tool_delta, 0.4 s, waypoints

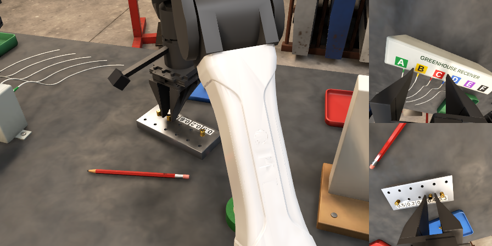R -54 411 537, 0 100 0, -78 0 62, 20. L -442 327 581, -2 100 3, -99 -2 17, 75. Camera 443, -4 63 78, 100 6 0

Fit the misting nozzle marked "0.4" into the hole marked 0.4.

R501499488501501500500 L500500500
